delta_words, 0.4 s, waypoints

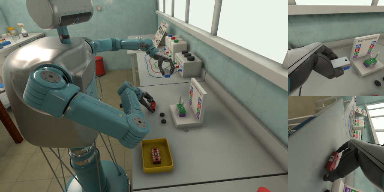R 17 545 796, 64 77 -9, 13 0 99, 56, tips 15 -1 125, 15 96 126, 7 44 74. L 112 395 913, 5 77 -64, -100 0 -8, 25, tips 15 -26 125, 21 -66 126, 4 -67 125. Base. Camera 561, -3 51 86, 100 6 0

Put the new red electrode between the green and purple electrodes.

R away 1 close 12t500510500i500490500m500500499 L right 0 close 15t502483496i499512497m500504499 B500500500
